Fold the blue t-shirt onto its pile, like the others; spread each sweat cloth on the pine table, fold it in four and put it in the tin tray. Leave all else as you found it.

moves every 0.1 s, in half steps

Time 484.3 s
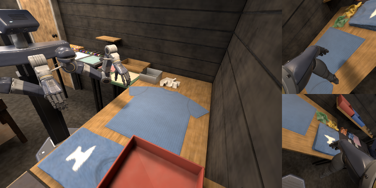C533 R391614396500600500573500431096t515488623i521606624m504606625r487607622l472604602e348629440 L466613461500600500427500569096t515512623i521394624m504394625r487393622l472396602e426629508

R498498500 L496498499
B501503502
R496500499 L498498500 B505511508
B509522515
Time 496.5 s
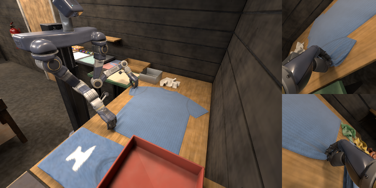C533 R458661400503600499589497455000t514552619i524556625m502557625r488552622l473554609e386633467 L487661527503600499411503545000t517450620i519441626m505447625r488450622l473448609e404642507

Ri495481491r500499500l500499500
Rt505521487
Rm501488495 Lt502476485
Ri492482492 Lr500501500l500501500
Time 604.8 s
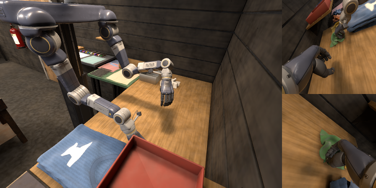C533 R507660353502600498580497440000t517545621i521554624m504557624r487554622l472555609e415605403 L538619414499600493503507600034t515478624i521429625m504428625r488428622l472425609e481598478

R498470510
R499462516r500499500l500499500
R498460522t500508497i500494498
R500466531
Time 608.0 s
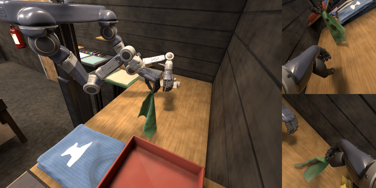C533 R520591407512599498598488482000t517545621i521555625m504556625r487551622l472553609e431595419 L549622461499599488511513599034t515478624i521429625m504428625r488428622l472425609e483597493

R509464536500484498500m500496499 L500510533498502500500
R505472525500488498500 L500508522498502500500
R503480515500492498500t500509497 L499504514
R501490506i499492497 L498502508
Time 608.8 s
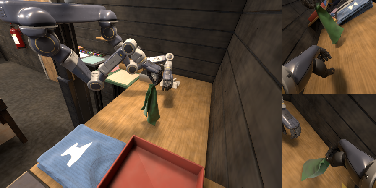C533 R522585414514599499599486492000t516545622i520555625m503555625r487550622l472552609e435592422 L549625468499599486512514598034t515478624i521429625m504428625r488428622l472425609e484597495

hold
L496496497
hold
hold
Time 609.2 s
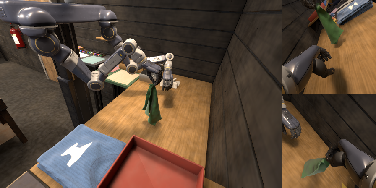C533 R522585414514599499599486492000t516545622i520555625m503555625r487550622l472552609e435592422 L549625467499599486512514598034t515478624i521429625m504428625r488428622l472425609e484597495

hold
hold
hold
hold
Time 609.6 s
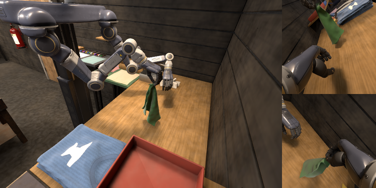C533 R522585414514599499599486492000t516545622i520555625m503555625r487550622l472552609e435592422 L549625467499599486512514598034t515478624i521429625m504428625r488428622l472425609e484597495

hold
hold
hold
hold
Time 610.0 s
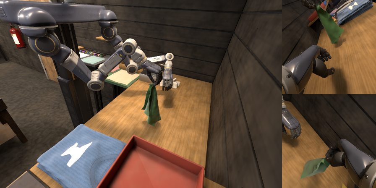C533 R522585414514599499599486492000t516545622i520555625m503555625r487550622l472552609e435592422 L549625467499599486512514598034t515478624i521429625m504428625r488428622l472425609e484597495

hold
hold
hold
hold
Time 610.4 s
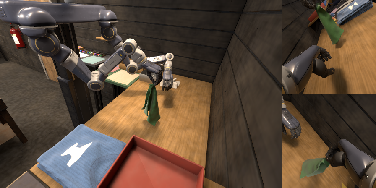C533 R522585414514599499599486492000t516545622i520555625m503555625r487550622l472552609e435592422 L549625467499599486512514598034t515478624i521429625m504428625r488428622l472425609e484597495

hold
hold
hold
hold
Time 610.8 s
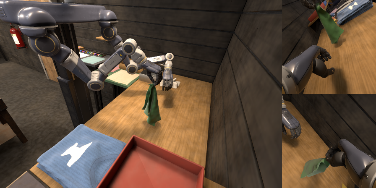C533 R522585414514599499599486492000t516545622i520555625m503555625r487550622l472552609e435592422 L549625467499599486512514598034t515478624i521429625m504428625r488428622l472425609e484597495

hold
hold
hold
hold
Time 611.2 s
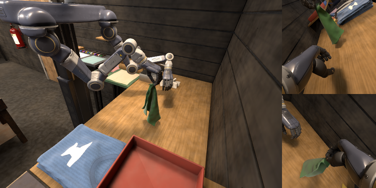C533 R522585414514599499599486492000t516545622i520555625m503555625r487550622l472552609e435592422 L549625467499599486512514598034t515478624i521429625m504428625r488428622l472425609e484597495

hold
hold
hold
hold
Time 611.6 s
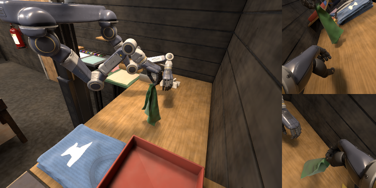C533 R522585414514599499599486492000t516545622i520555625m503555625r487550622l472552609e435592422 L549625467499599486512514598034t515478624i521429625m504428625r488428622l472425609e484597495

hold
hold
hold
hold
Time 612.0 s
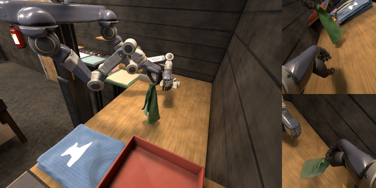C533 R522585414514599499599486492000t516545622i520555625m503555625r487550622l472552609e435592422 L549625467499599486512514598034t515478624i521429625m504428625r488428622l472425609e484597495

hold
hold
hold
hold
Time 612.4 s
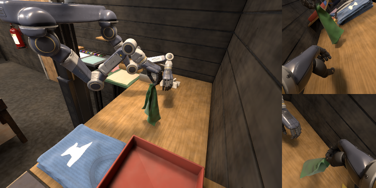C533 R522585414514599499599486492000t516545622i520555625m503555625r487550622l472552609e435592422 L549625467499599486512514598034t515478624i521429625m504428625r488428622l472425609e484597495

hold
hold
hold
hold
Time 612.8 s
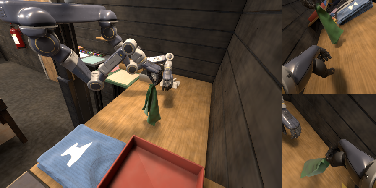C533 R522585414514599499599486492000t516545622i520555625m503555625r487550622l472552609e435592422 L549625467499599486512514598034t515478624i521429625m504428625r488428622l472425609e484597495

hold
hold
hold
hold
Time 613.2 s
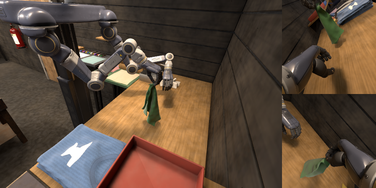C533 R522585414514599499599486492000t516545622i520555625m503555625r487550622l472552609e435592422 L549625467499599486512514598034t515478624i521429625m504428625r488428622l472425609e484597495

hold
hold
hold
hold
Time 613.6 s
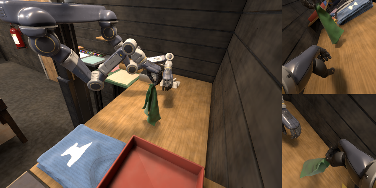C533 R522585414514599499599486492000t516545622i520555625m503555625r487550622l472552609e435592422 L549625467499599486512514598034t515478624i521429625m504428625r488428622l472425609e484597495

hold
hold
hold
hold
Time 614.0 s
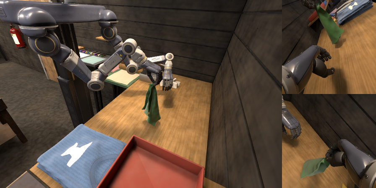C533 R522585414514599499599486492000t516545622i520555625m503555625r487550622l472552609e435592422 L549625467499599486512514598034t515478624i521429625m504428625r488428622l472425609e484597495

hold
hold
hold
hold
R499498506 L497498504
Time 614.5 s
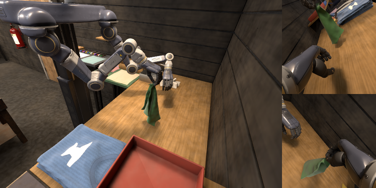C533 R522585414514599499599486492000t516545622i520555625m503555625r487550622l472552609e435592422 L549625467499599486512514598034t515478624i521429625m504428625r488428622l472425609e484597495

R502498513 L498498508
R502498521 L499498514500498500500
R503498527 L499498518500496500500
R506496534 L500498522500496500500
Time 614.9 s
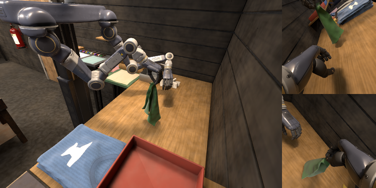C533 R523585418514599499599486492000t516545622i520555625m503555625r487550622l472552609e435591423 L550625470499599486510514598034t515478624i521429625m504428625r488428622l472425609e484597496

R509496538 L499498526500496500500
R510498543 L499498528500494500500
R509498549 L498498530500494500500
R509496549 L498498532500494500500
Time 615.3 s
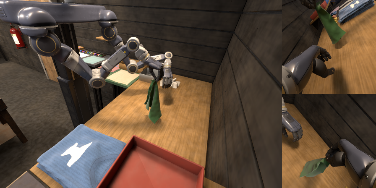C533 R525585427514599499599486492000t516545622i520555625m503555625r487550622l472552609e436589426 L550625476499599486507514599034t515478624i521429625m504428625r488428622l472425609e484596498

R511496549 L498498530500494500500
R511498549 L496498530500496500500
R511498547e502484521 L494498529500496500500
R511500549 L492498529500494500500
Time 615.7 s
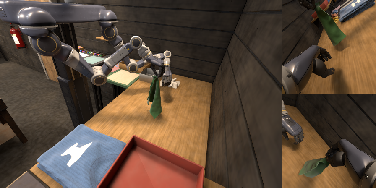C533 R529584438514599499599486492000t516545622i520555625m503555625r487550622l472552609e437586430 L550625483500599486503514599034t515478624i521429625m504428625r488428622l472425609e483596500

R512500553 L492498529500494500500
R516500556 L492498529502494500500
R517502560 L492498529502494500500
R514504556 L491498527500494500500
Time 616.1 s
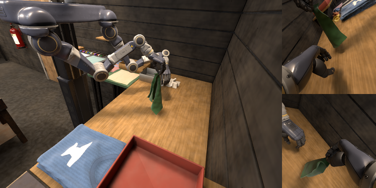C533 R533585452514599499599486492000t516545622i520555625m503555625r487550622l472552609e438582434 L549625490500599486498514599034t515478624i521429625m504428625r488428622l472425609e482596502

R509506549 L491498527500494498500
R503508535 L489498526500496498500
R494514519 L489498526500496500500
R485526503 L489498526500494500500
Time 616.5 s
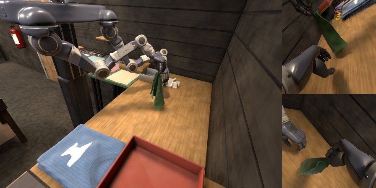C533 R535587460514599499599486492000t516545622i520555625m503555625r487550622l472552609e439580436 L547625496502599486494514599034t515478624i521429625m504428625r488428622l472425609e481597503

R478540490 L487498524500494500500
R473542481 L485500526502492500500
R470534476 L484500528502492500500
R467526469 L482502527502492500500
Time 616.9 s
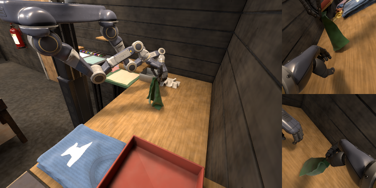C533 R529596457514599499599486492000t516545622i520555625m503555625r487550622l472552609e433587432 L545625503502599487488514598034t515478624i521429625m504428625r488428622l472425609e479598504

R466524467 L482504529502492500500
R466526465 L480504529502492500500
R468526465e469526482 L481504527504492501500
R470528468 L480504520504492501500
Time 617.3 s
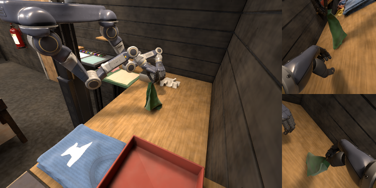C533 R523602450514599499599486492000t516545622i520555625m503555625r487550622l472552609e426594427 L541626509502599489482512598034t515478624i521429625m504428625r488428622l472425609e476599505

R469530470 L478504516502492500500
R469530470 L479504512502492500500
R471530472 L478506506502492500500
R471532472 L474506497502492500500
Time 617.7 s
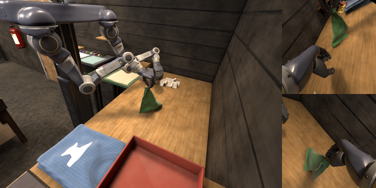C533 R517608444514599499599486492000t516545622i520555625m503555625r487550622l472552609e419600421 L537627512503599490476510597034t515478624i521429625m504428625r488428622l472425609e472601504

R471534472 L471506490502492500500
R471534472 L469506484502492500500
R473534472 L467506479502492500500
R473536472 L470506478502492500500
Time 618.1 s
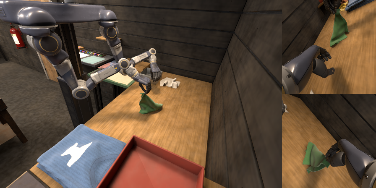C533 R511616438514599499599486492000t516545622i520555625m503555625r487550622l472552609e412604413 L531629510503600492470509595034t515478624i521429625m504428625r488428622l472425609e465604500

R473534472 L472506476502492500500
R471534472 L476506475502492500500
R471534472 L481506474502494500500
R471534472500498502500 L485506475500496500500
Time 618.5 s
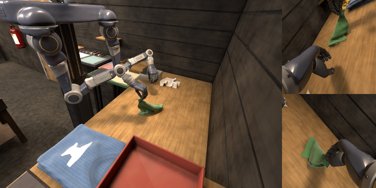C533 R505625431514599499599486492000t516545622i520555625m503555625r487550622l472552609e404607405 L526631504503600494464507593034t515478624i521429625m504428625r488428622l472425609e458606495

R473534472 L487504475500496500500
R473534472500500502500 L485504473
R473534472499498504500 L485504473502496500500
R473534472 L485504475
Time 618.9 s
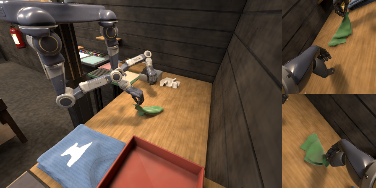C533 R499632425512599499599488494000t516545622i520555625m503555625r487550622l472552609e398608398 L523632498503600494461506592034t515478624i521429625m504428625r488428622l472425609e453607492

R473534472502498502500 L483504474500496500500
R473534472 L485504473500496500500
R473534472500500502500 L485504473500496500500
R471534472500498502500 L485504473
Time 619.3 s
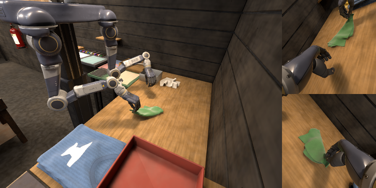C533 R494640419510599499599490494000t516545622i520555625m503555625r487550622l472552609e391607391 L520634493503600495459506591034t515478624i521429625m504428625r488428622l472425609e447608489

R471534472502498502500 L483504472502498500500
R471532470501498504500 L485504473502496500500
R471532470 L483504472500496500500
R473532470499500504500 L483504472500496500500
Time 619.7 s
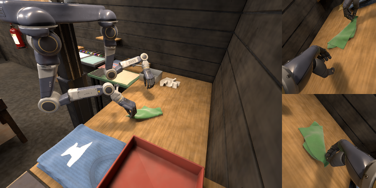C533 R488647413508600500600492496000t516546622i520555625m503555625r487550622l472552609e384606384 L517635487503600496457505590034t515478624i521429625m504428625r488428622l472425609e441608486

R473530472499500504500e479492471 L485502473
R472528474499498504500 L485502475502496500500
R474526477501498504500 L485502475
R480522478 L488502479500498500500
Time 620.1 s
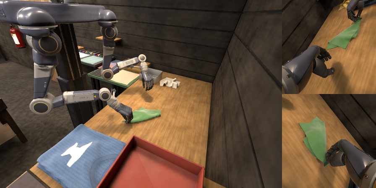C533 R482654407505600500600495497000t516546622i520554625m503555625r487550622l472552609e380604379 L514635481502600497454504589034t515478624i521429625m504428625r488428622l472425609e435607485

R483518480500500502500 L491502484
R486512487 L492500488500498500500
R489508492500500502500 L494500491
R494504497i500491497
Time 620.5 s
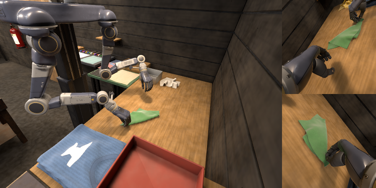C533 R479657404503600500600497497000t516546622i520555625m503555625r487550622l472552609e377603377 L512636478502600497453504588034t515478624i521429625m504428625r488428622l472425609e432607484

hold
hold
Rl500499500
hold
L498500502
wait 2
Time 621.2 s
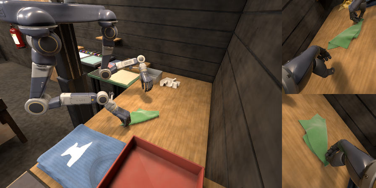C533 R479658403503600500600497497000t516546622i521554625m503555625r487550622l472551609e377603377 L512636477502600497453504588034t515478624i521429625m504428625r488428622l472425609e432607484

L496500491l500501500
L492502478r500501500
L487506461t500495499i500502500m500501500
L485510450t500499500i500501500l500501500
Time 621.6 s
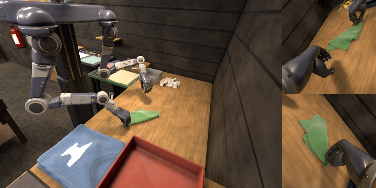C533 R479658403503600500600497497000t516546622i521554625m503555625r487550622l472551609e377603377 L511637473502600497453504588033t515477624i521429625m504428625r488429622l472426609e429606484

L486514446498502500500t500496500i500501500
L486518446t500501500m500501500r500501500l500501500
Rm501495498 L486524448t500501500
L487526451498500498500t500501500m500499500l500501500
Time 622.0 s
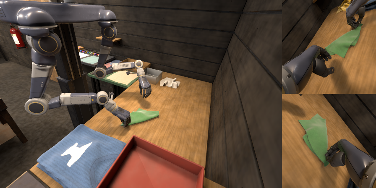C533 R479658403503600500600497497000t516546622i521554625m504555625r487550622l472551609e377603377 L508641461502600496454504589030t515475624i521430625m504430625r488430622l472427609e424605484

L489526453i500501500m500501500e482494497
L490528455t500501500i500499500m500499500r500501500l500501500e487496495
L492532460t500496500i500502500m500501500
L493536462498502500500t500499500i500501500m500502500l500501500
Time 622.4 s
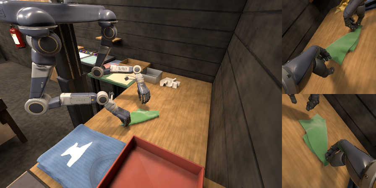C533 R479658403503600500600497497000t516546622i521554625m504555625r487550622l472551609e377603377 L507648450503600496454505589030t515475624i521430625m504429625r488430622l472428609e420604484

L494540466t500496500i500502500m500501500
L495542473t500501500m500501500
L496534481500500498500
L496524487
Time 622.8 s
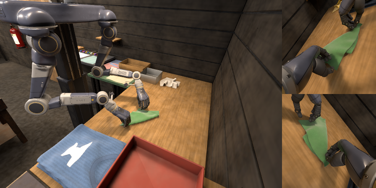C533 R479658403503600500600497497000t516546622i521554625m504555625r487550622l472551609e377603377 L506656444502600495455505589027t515473624i521432625m504431625r488431622l472429609e421604485

L497520493
L498518498
L498514502
L500510502
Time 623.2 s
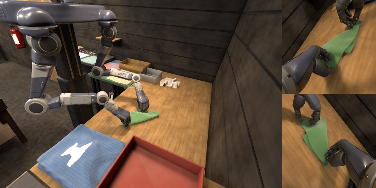C533 R479658403503600500600497497000t516546622i521554625m504555625r487550622l472551609e377603377 L506661443503600495455505589028t515475624i521432625m504431625r488431622l472429609e421604485

Li500499500
hold
Lm500500501
hold
Lt500498501i500501501m500502501r500502500l500502500
Lt500494499i500502500m500501500r500505500l500505500
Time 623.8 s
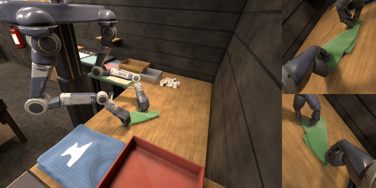C533 R479658403503600500600497497000t516546622i521554625m504555625r487550622l472551609e377603377 L506661443503600495455506589027t515475624i521432625m504432625r488431622l472429609e421604485

L500504500t501487497i499506499m500503499r500506500l500506500
Lt502482495i499510498m500505499r500506500l501506500
L500504500m500505499
L498504500i500506498
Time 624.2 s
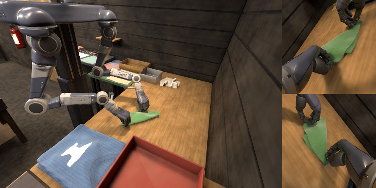C533 R479658403503600500600497497000t516546622i521554625m504555625r487550622l472551609e377603377 L506661442503600495455506589004t517458620i520440624m504437624r488438622l473437609e421604486

L498504500t500496499i500505499m500503500r500503500l500502500
L498502500t500496499i500505499l500502500
L498502500m500503500l500502500
L498504500t500495499i500505499r500502500l500503500
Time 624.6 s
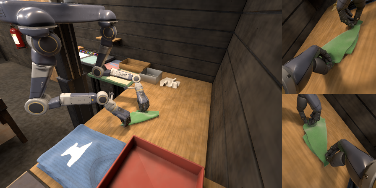C533 R479658403503600500600497497000t516546622i521554625m504555625r487550622l472551609e377603377 L507661442503600495455506589002t517458621i521441624m504440624r488441622l473439609e422604486

L500504498t500494498i500505498m500503499r500502500
Li500505498m500503500r500502500l500502500
L498502500t500493498i500506499r500502500
L498502498i500505499l500501500
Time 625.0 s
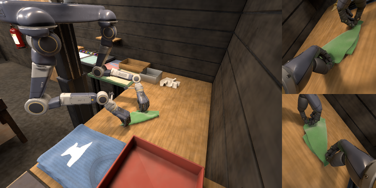C533 R479658403503600500600497497000t516546622i521554625m504555625r487550622l472551609e377603377 L507661441503600495455506589001t517458622i521443624m504441624r488443622l473441609e422604486

L500504498t500492497i500506498m500502499r500502500l500501500
L500504498t500491497i500506498m500503499r500502500l500502500
hold
hold
Li499506498r500501500l500501500
Lt500490496
Lm500503500
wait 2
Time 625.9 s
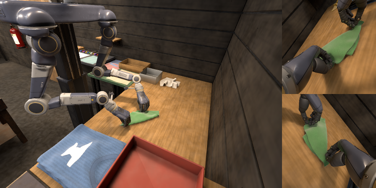C533 R479658403503600500600497497000t516546622i521554625m504555625r487550622l472551609e377603377 L507661441503600495455506589000t516458622i521444624m504443624r488445622l472444609e423604486

R498492500 L500496502i500506498r500501500
R500482500500502500500 L500486502l500501500
R502472502500506500500 L500474502500502500500
R502464502500508498500 L497464504500504500500i499507498
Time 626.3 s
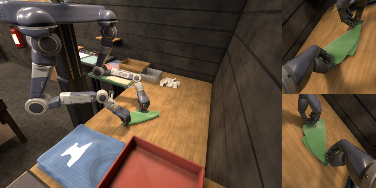C533 R479655403503600500600497495000t516546622i521554625m504555625r487550622l472551609e378603377 L507659441503600495455506589000t516457622i521444624m504443625r488446622l472444609e423604486

R502454502498508498500 L499454506500506500500t501493498r500501500
R504448503498508498500 L499446506500506500500m501502499
R506442501500506498500 L501440506500506500500m501503499l500501500
R508436502500504498500 L503436507500506500500t501493498i500506498r500501500
